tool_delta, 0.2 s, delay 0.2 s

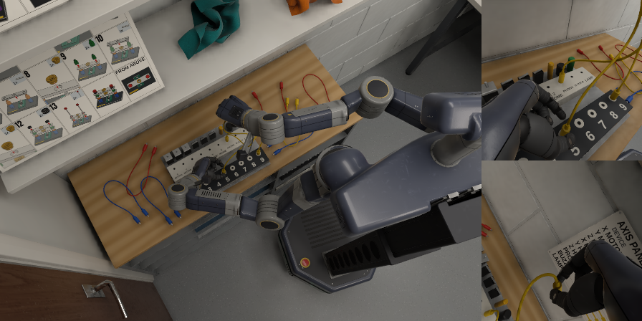R -36 1118 524, -9 93 35, -85 -25 46, 1, tips 16 35 124, 17 58 126, 7 45 63, -10 43 56, -22 41 51. L -61 1366 428, 68 73 10, 17 -3 -98, 12, tips 15 -28 125, 15 -66 125, 6 -43 74, -10 -39 65, -21 -39 60. Base. Camera 1444, 1 95 32, 100 -1 0

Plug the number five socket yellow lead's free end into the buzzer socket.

R494484566511527518499t501517494i502483494m500500500r500500500l500500500 L528497468502502498499t500499500i500500500m500500500r500499501l500500500 B500500500
